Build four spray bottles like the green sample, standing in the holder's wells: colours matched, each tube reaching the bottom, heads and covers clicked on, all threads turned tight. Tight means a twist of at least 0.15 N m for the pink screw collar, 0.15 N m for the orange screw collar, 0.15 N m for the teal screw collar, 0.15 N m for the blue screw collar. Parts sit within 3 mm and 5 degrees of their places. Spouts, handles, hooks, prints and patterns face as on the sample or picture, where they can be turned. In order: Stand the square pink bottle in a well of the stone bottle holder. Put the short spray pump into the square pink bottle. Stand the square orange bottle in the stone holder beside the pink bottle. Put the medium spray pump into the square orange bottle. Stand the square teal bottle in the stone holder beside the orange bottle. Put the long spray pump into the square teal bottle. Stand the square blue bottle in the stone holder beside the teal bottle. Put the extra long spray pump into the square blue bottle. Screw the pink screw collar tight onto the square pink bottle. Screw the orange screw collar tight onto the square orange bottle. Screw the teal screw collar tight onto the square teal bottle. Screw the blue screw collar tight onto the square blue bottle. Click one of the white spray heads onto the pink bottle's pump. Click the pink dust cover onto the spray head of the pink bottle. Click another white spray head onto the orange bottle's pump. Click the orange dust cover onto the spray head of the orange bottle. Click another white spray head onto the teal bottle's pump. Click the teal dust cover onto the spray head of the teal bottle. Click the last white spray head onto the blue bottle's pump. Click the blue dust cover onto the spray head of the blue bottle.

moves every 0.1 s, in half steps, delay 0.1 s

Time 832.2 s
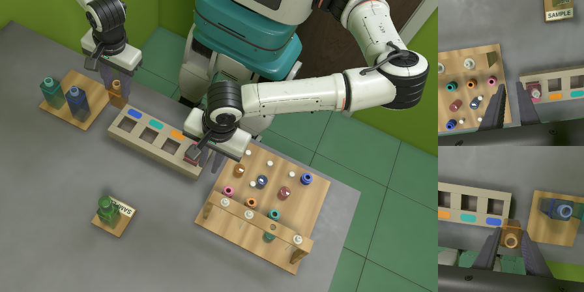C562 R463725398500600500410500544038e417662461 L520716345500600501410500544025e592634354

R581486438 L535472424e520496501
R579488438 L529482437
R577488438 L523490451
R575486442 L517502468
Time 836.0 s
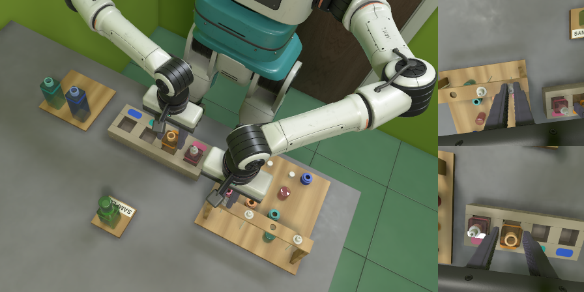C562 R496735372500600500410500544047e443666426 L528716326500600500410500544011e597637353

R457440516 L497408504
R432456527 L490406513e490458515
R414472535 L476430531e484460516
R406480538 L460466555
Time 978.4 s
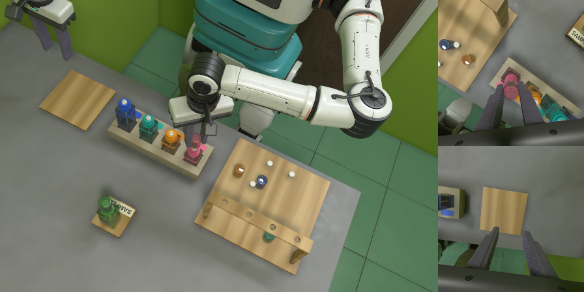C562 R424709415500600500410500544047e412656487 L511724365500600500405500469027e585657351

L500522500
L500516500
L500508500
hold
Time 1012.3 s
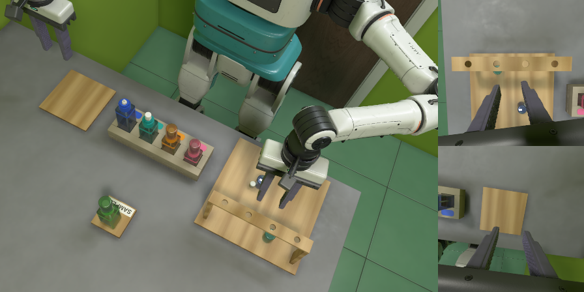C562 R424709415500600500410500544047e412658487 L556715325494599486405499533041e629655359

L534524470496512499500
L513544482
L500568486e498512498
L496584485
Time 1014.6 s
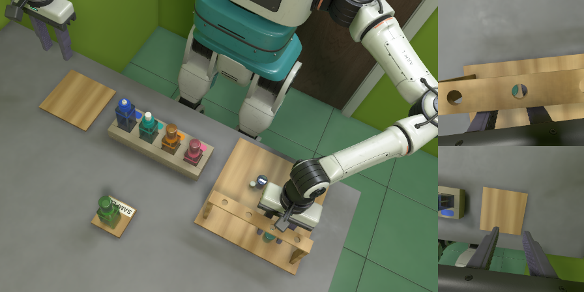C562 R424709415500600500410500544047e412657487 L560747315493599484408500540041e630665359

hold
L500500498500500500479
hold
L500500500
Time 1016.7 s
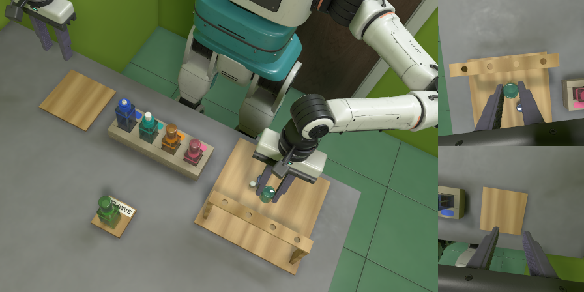C562 R424709415500600500410500544047e412657487 L546710331494598484408501540027e622651356

L417488561
L417488559
L415488559e419482487
L415488561e416478493
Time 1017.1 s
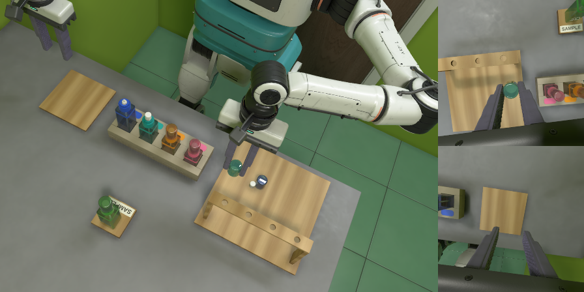C562 R424709415500600500410500544047e412657487 L528707345494598484408501540027e604648352

L417488561
L417488559
L417488559
L417488559
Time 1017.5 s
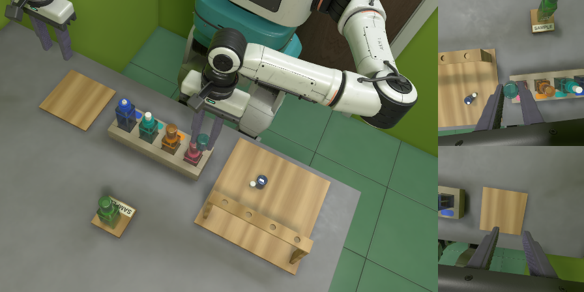C562 R424709415500600500410500544047e412657487 L509704358494599484408501540027e584644353

L417488559
L419488558
L422488554
L435494548
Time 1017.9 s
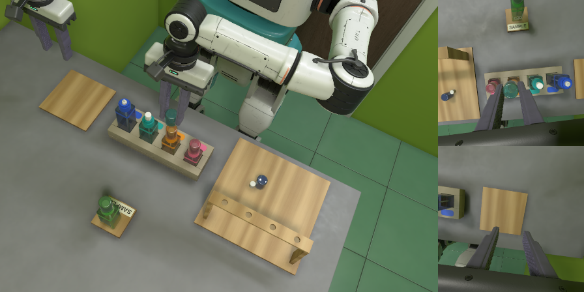C562 R424709415500600500410500544047e412657487 L491701372494599484408501540027e564642359

L450502538
L469510522
L485512510
L494508503
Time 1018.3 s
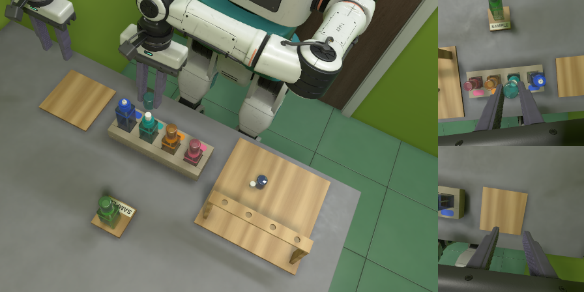C562 R424709415500600500410500544047e412657487 L482702378494598484408501540027e557642363

hold
hold
hold
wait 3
L500520500
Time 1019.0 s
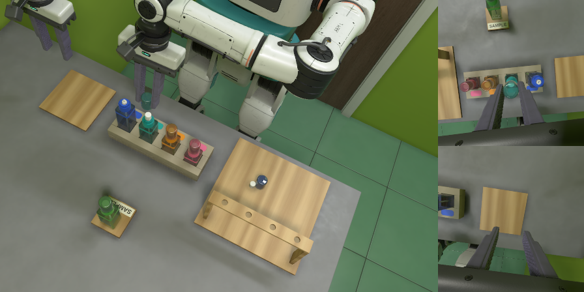C562 R424709415500600500410500544047e412657487 L481703379493598484408500540027e556643363

L500540500
L500552500
L500554500
L502546500
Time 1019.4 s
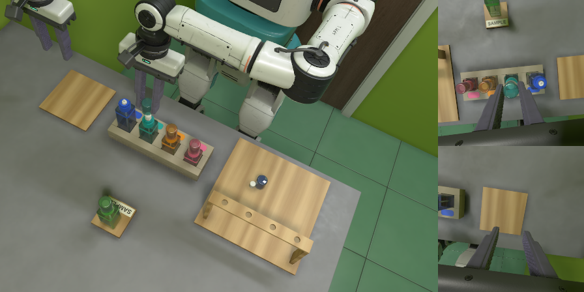C562 R424709415500600500410500544047e412657487 L481710379493598484408500540027e556646362

L500534500
L500522500
L500516500
L500508500
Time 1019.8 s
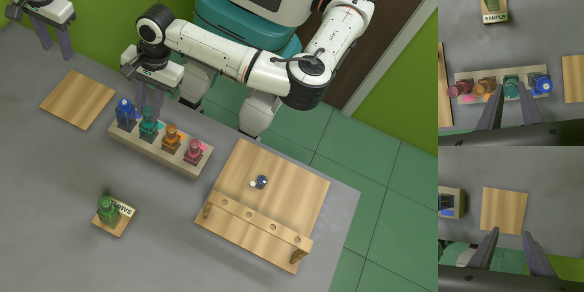C562 R424709415500600500410500544047e412657487 L481719379493598484408500540027e556651361

L500502500
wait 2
L500508500
L500518500
L500524500
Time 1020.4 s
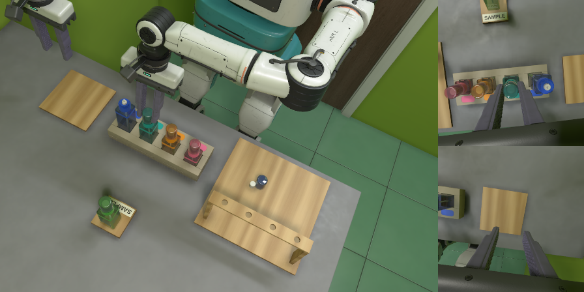C562 R424709415500600500410500544047e412657487 L481719379493598484408500540027e556651361

L500530498
hold
L502526498
L502516498
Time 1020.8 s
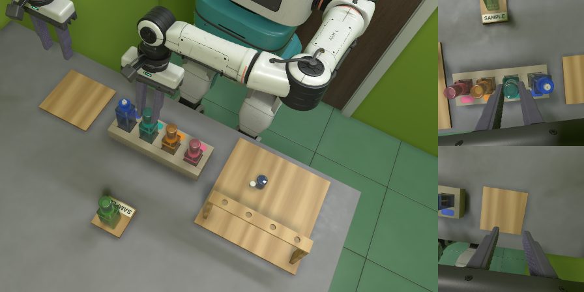C562 R425709415500600500410500544047e412657487 L481720379492598483408500540027e556651362

L500504498
L500502498
L500502500
hold
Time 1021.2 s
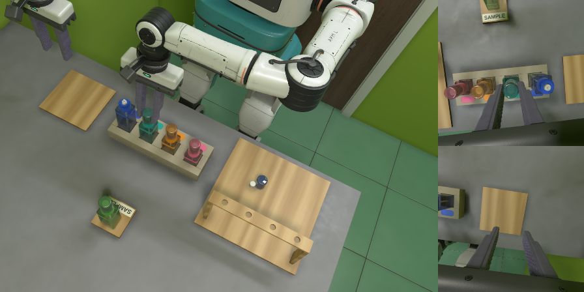C562 R424709415500600500410500544047e412658487 L481720379493599484408500540027e556651361

hold
L500502500500500500510
hold
hold
hold
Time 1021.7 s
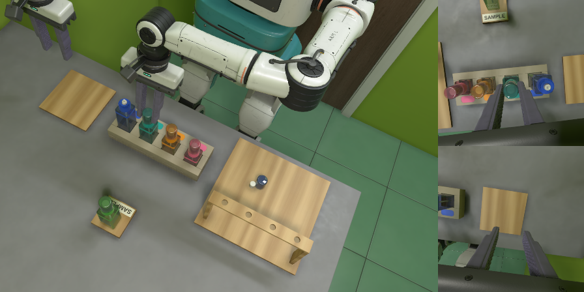C562 R424709415500600500410500544047e412657487 L481720379493598484408500540037e556651361

L500496500
L500484500
L502470498500498500500
L506458497500492500500
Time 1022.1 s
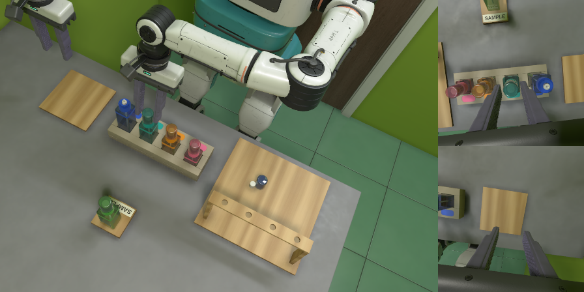C562 R424709415500600500410500544047e412657487 L482717379493598484408500540037e556650362

L515456494500482500500
L534470485502452500500
L556490473504422499500e532486486
L573502466506402499500e545492480
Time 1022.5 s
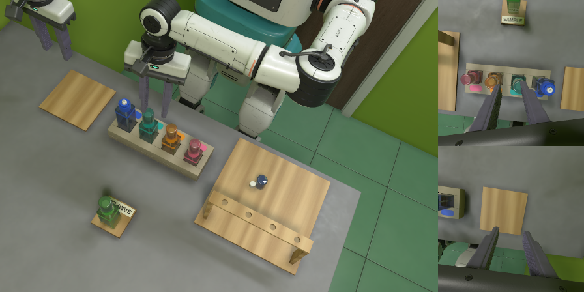C562 R424709415500600500410500544047e412657487 L487710376497599484401499514037e558646361

L584506463506394501500e558498476
L588510464504392503500
L588514462504392503523
L586522463504390503500
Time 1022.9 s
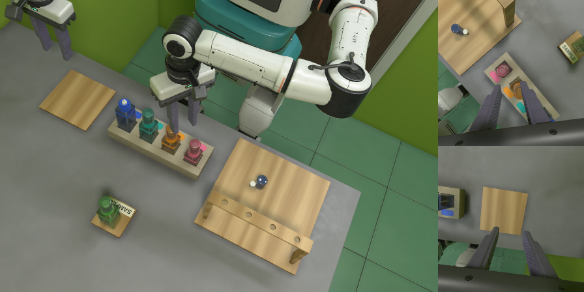C562 R424709415500600500410500544047e412658487 L505711368507599490421499439037e571645356

L582526463504390503500
L580526464504390503500
L580528464501390504500
L578536464499392504500e589512500
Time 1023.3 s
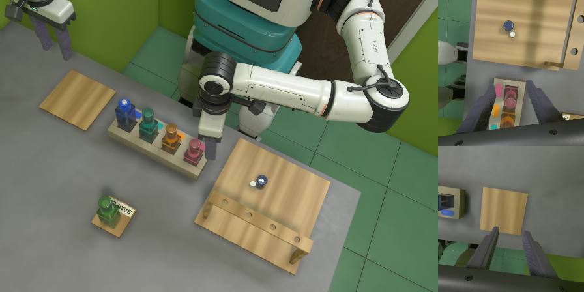C562 R424709415500600500410500544047e412657487 L523717360508600500493500400060e590649351

L573544466497392504500
L567550467497392504500
L565554469497392504500
L561554468496390501500
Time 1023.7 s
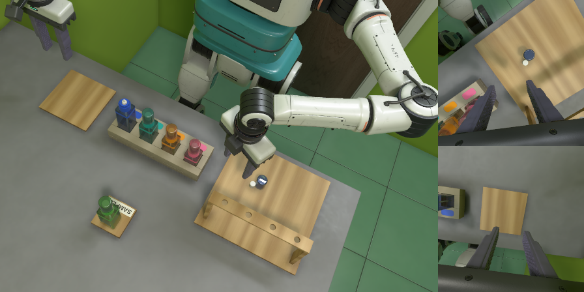C562 R424709415500600500410500544047e412657487 L541729351503600504576500435060e614654353

L554550471496390501500
L546542476496392501500e544514516
L537532481496398499500e531508512
L524520485496418499500e519504509
